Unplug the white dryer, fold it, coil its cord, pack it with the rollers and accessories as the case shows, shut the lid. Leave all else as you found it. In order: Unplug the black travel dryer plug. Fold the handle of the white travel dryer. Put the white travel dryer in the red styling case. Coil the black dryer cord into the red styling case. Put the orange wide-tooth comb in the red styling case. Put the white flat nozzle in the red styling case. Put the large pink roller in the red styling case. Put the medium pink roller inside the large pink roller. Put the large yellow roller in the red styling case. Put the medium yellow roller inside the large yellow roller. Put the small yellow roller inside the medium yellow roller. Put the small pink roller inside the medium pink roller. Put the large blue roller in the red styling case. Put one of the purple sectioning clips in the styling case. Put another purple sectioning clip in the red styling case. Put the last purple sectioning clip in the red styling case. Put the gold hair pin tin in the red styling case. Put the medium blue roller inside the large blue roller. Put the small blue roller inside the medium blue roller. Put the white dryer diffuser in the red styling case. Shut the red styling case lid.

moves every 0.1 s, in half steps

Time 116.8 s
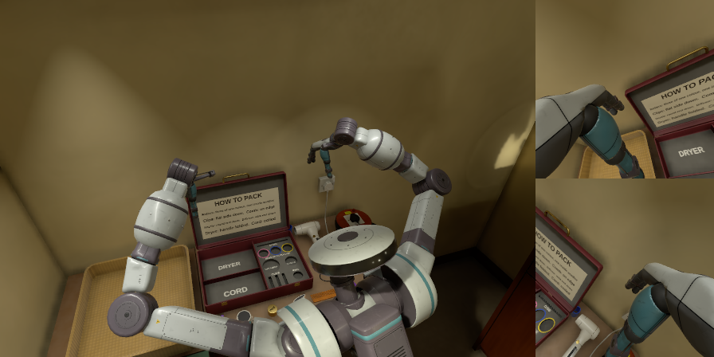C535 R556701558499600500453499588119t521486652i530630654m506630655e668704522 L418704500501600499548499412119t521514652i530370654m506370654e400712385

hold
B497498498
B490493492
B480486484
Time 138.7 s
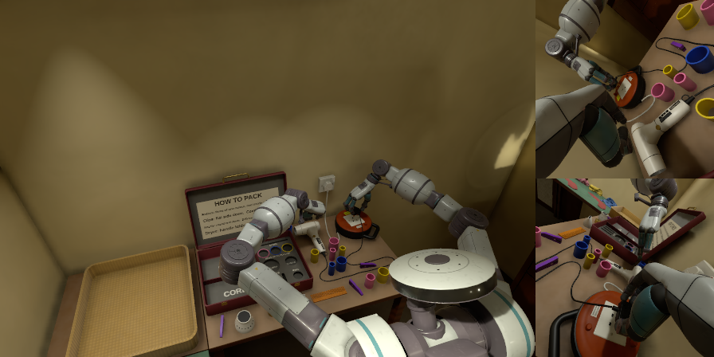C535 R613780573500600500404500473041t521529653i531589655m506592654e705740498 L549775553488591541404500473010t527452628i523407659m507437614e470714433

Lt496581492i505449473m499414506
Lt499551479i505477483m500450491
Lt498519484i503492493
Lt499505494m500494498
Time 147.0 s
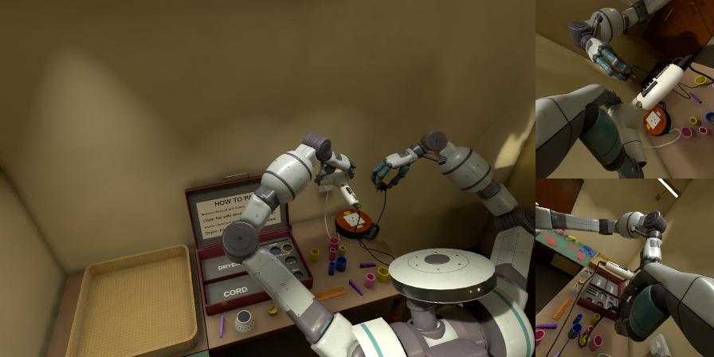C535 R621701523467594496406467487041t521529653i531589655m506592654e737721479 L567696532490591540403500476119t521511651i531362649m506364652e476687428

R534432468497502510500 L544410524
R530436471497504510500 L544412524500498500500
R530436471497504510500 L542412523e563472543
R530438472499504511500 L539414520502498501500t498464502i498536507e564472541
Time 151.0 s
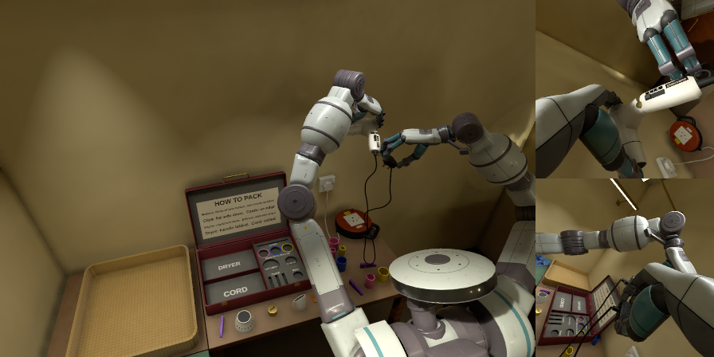C535 R613661501456588517415453523041t521529653i531589655m506592654e742701470 L590645543489591540404500473119t521511651i531363649m506364652e521665448

R448502478504538502500e483478507
R447502485501538503500e465478521
R446502491502536501500e453480530
R445500495502536501500e438478538 Lt500468503i497538507m501525503
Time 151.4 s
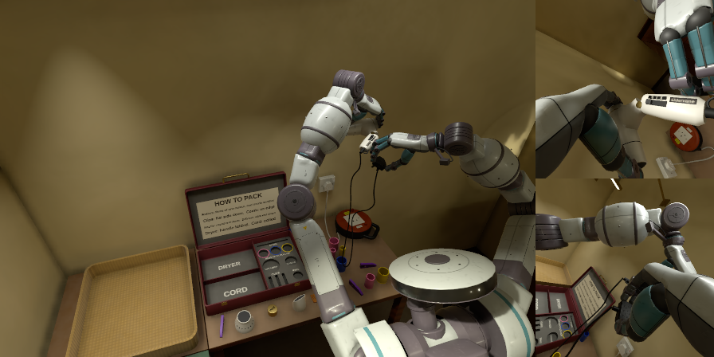C535 R602661500461587530425451545041t521529653i531589655m506592654e735696474 L590645543489591540404500473119t521512651i531363649m506364652e521665448

R444498501502538501500e437466531
R445498506502538501500e431464530
R450498511503538499500e423466533
R452500516503536499500e416470534
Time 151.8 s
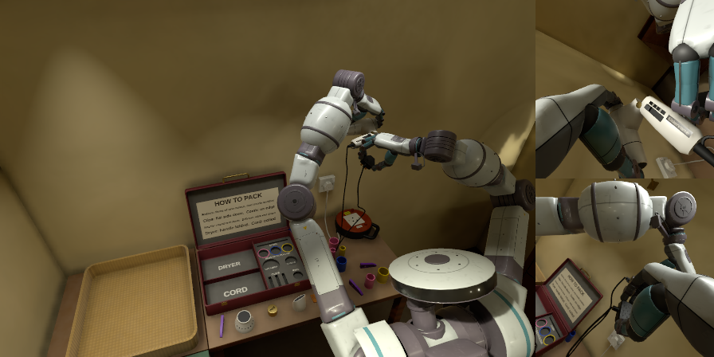C535 R591660502470586540441450563041t521529653i531589655m506592654e721689481 L590645543489591540404500473119t521513651i530364649m506365653e521665448

R459500520502532501500e421482532
R468500520502526501500e437486522
R478500518501518498500e459484511
R485496513501512498500
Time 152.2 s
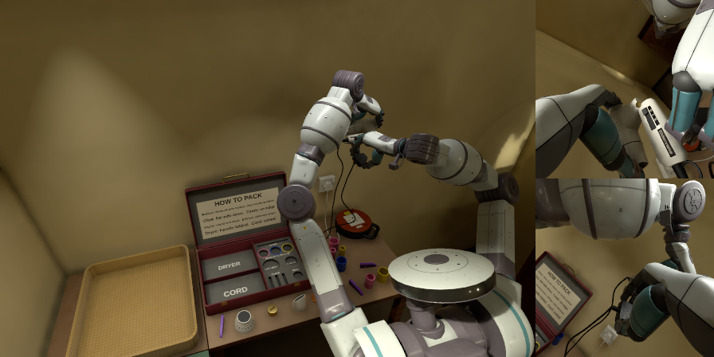C535 R585660507477586545452450572041t521529653i531589655m506592654e708685486 L590646543489591540404500473119t522513651i530364649m506365653e521665448

hold
R500498496
R516496463
R530486430
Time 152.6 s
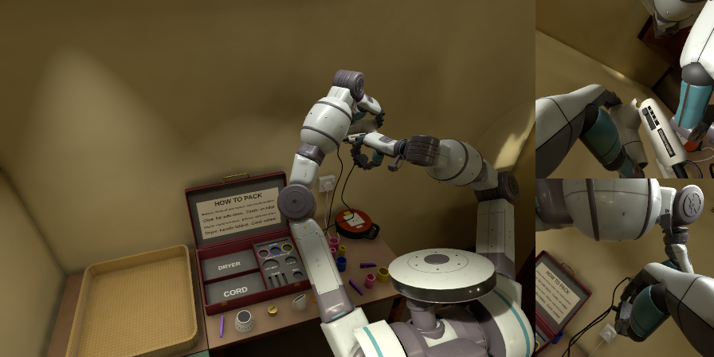C535 R586659502478586546453449572041t521529653i531589655m506592654e707684486 L590646543489591540404500473119t522513651i530364649m506365653e521665448

R533460420e513462475
R527438428e503450472
R521420441e491446473 Li498538507m501523502
R515418456e484448474
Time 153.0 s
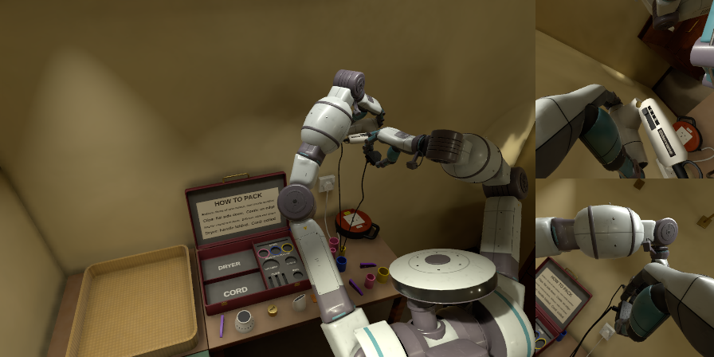C535 R592645488477586546453449572041t521529653i531589655m506592654e707674480 L591645542489591540404500473119t523513651i530364649m506365653e521665448

R509448478
R504482493
hold
hold
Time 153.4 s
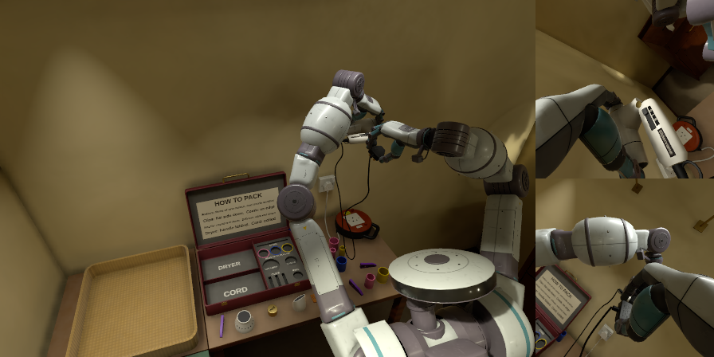C535 R592641486478586546453449572041t521529653i531589655m506592654e706670478 L590645543489591540404500473119t523513651i530364649m506365653e521665448

hold
hold
hold
hold
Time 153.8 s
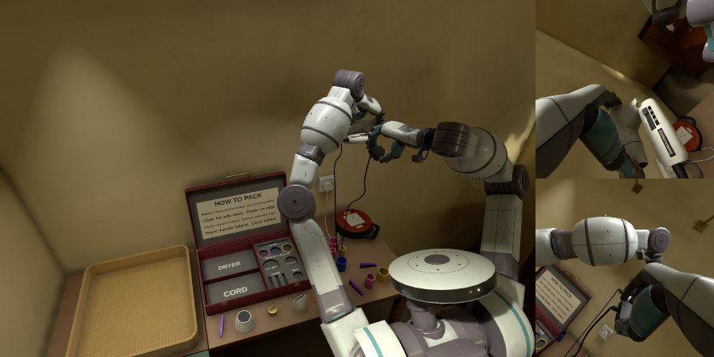C535 R592641486478586546453449572041t521529653i531589655m506592654e706670478 L590645543489591540404500473119t523513651i530364649m506365653e521665448

hold
hold
Lt497466503i498539507
hold
